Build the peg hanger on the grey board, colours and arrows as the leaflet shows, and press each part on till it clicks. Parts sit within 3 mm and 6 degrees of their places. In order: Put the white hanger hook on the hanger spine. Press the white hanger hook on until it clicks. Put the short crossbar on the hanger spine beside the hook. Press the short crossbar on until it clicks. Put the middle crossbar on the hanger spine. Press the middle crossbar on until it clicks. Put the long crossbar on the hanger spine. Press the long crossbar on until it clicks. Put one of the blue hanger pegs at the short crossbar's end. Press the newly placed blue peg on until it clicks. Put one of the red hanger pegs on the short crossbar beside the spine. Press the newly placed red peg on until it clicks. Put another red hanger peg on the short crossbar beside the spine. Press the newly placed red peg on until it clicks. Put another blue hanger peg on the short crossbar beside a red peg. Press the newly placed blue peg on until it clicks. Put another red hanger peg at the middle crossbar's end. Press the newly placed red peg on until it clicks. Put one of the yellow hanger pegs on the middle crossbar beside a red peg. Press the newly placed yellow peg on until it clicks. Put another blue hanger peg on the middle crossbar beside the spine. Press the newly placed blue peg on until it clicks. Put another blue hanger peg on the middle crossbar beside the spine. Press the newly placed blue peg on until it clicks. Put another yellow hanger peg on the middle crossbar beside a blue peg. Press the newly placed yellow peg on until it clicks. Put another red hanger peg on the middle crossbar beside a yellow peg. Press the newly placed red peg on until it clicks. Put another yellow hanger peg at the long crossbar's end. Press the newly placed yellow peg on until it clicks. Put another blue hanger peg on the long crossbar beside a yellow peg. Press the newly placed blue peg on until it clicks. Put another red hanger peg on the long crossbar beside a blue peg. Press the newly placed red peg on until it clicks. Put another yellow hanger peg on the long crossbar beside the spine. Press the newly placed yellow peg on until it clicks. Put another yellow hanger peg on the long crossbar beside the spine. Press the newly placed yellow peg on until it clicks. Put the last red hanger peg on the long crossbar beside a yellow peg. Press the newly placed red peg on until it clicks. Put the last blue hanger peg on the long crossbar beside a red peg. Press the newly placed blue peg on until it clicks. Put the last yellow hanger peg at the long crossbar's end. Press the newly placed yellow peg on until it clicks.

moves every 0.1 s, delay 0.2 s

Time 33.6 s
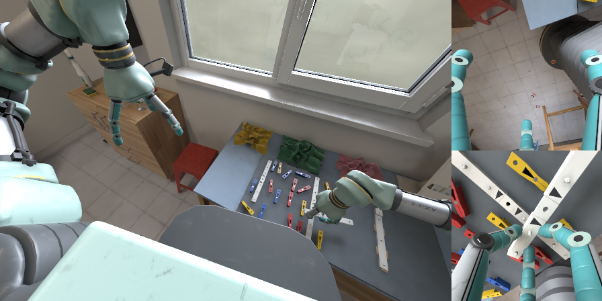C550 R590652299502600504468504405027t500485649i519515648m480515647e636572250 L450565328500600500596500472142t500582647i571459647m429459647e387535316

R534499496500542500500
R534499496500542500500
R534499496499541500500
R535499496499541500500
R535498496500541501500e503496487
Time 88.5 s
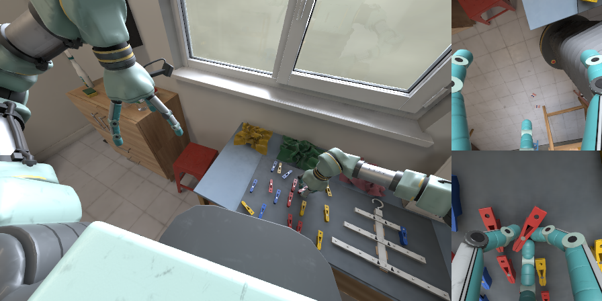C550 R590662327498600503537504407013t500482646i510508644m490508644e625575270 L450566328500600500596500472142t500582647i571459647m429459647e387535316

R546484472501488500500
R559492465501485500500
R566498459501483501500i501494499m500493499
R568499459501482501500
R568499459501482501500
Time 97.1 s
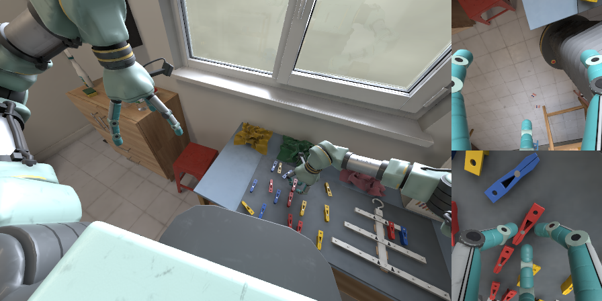C550 R582661332497600502588503452026t500478647i517510647m481511647e620573278 L450565328500600500596500472142t500582647i571459647m429459647e387535316

Rt500503498i495497498m504498498
Rt500506497i492495496m507496496
Rt500508495i489493494m509494494
R500497499t500508496i492494495
R500494499t500509496i495494497m504495497
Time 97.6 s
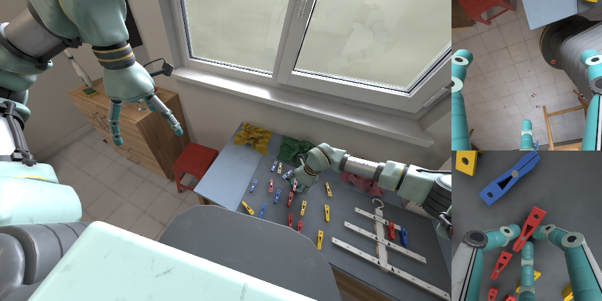C550 R583664332497600502588503452016t500482646i511508645m487509645e619575278 L450565328500600500596500472142t500582647i571459647m429459647e387535316

R500488499i496494498m503496499
R502483497i497494498
R511479492
R524479484
R541485474500501501500
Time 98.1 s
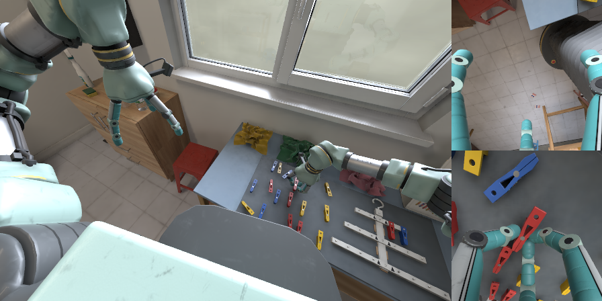C550 R583660332497600502588503452010t500482646i507507644m491508644e620573278 L450565328500600500596500472142t500582647i571459647m429459647e387535316

R552492467
R559498462501501502500m502495498
R560499462
R561499462
R560499462500500501500
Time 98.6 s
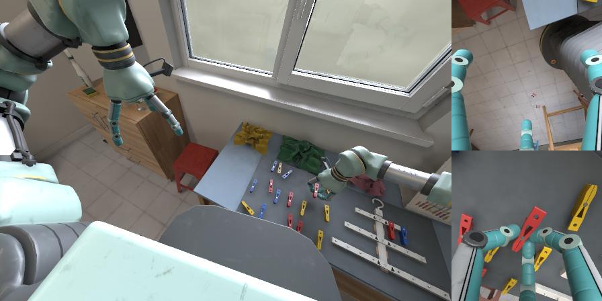C550 R602655320496600502587505451010t500482646i507507644m491507644e632567263 L450565328500600500596500472142t500582647i571459647m429459647e387535316

R560499462500500501500i498493498
R560499462501500501500
R560501462501500501500
R558505463501501501500
R550510468
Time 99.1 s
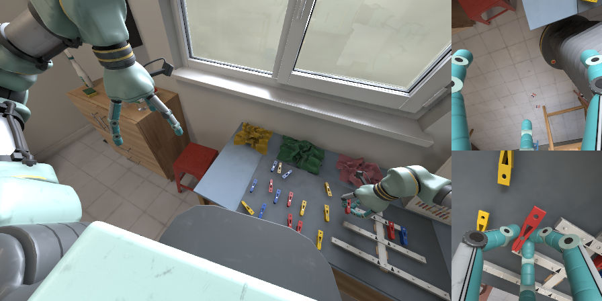C550 R629655304494600504587507451010t500482646i507507644m491507644e641564241 L450565328500600500596500472142t500582647i571459647m429459647e387535316

R539513475
R523509486
R510504493500500500500
hold
hold
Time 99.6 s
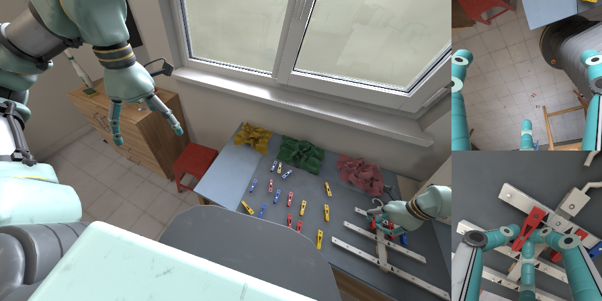C550 R648660292493600504587508451010t500482646i507507644m491507644e642565230 L450565328500600500596500472142t500582647i571459647m429459647e386535316

Ri499492497m501494498
hold
hold
R498499500
hold
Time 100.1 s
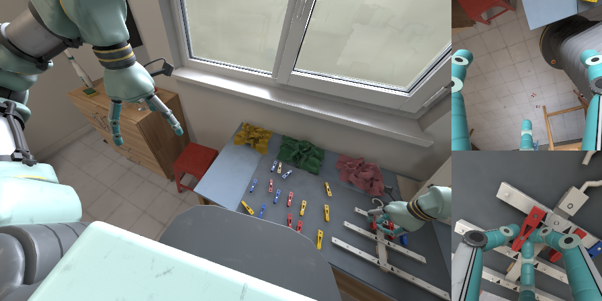C550 R648660292493600504587508451010t500481646i507507644m491507644e642565230 L450565328500600500596500472142t500582647i571459647m429459647e387535316

R497499500
R498498499
hold
hold
hold
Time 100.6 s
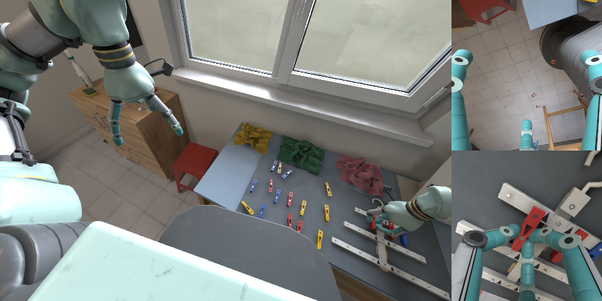C550 R647660292493600504587508451010t500481646i507507644m491507644e642565230 L450565328500600500596500472142t500582647i571459647m429459647e387535316

R500503500
R501507500501499500500
R500509500
R499507499
R499503500500500500500
hold
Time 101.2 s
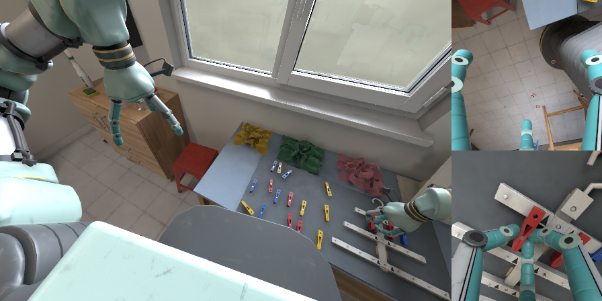C550 R648663292492600505587509452010t500481646i507507644m491507644e642566230 L450565328500600500596500472142t500582647i571459647m429459647e387535316

Ri500492498
hold
hold
R499499498t500505498i500496499m500497499
Rt500501500i499500500m500500501
R498498497t500499500i501501500m499501500
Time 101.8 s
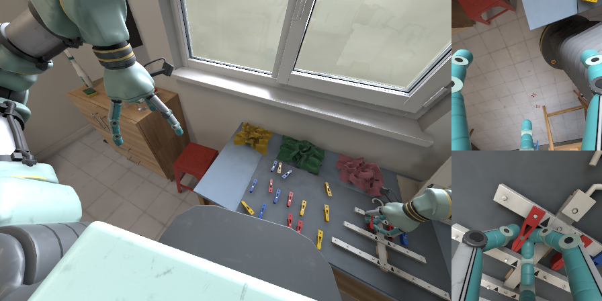C550 R648663292492600504587509451010t500481646i507507644m491507644e642567231 L450565328500600500596500472142t500582647i571459647m429459647e387535316

R498495497t500498500i503501500m497501500
R498485497t500496500i504502500m496502500
R501477499499500497500t500492499i512505501m490504501
R510479505494500489500t500493500i512505502m489505502
R519488510489500482500t500496500i511504502m490504502e496493532
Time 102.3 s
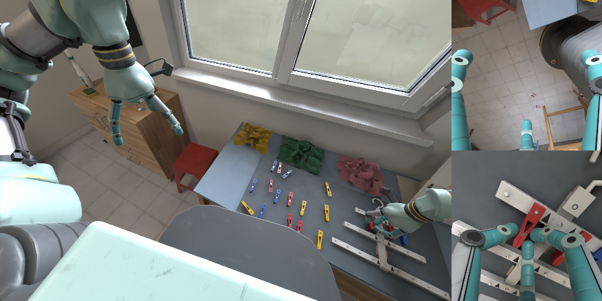C550 R647661291492600504587509451018t500477647i510509644m488509644e642566230 L450565328500600500596500472142t500582647i571459647m429459647e387535316

R519497512489500482500i507503501
R514501509492500486500m496502501
R507507503i502501501
R502511500
R500514498500500499500
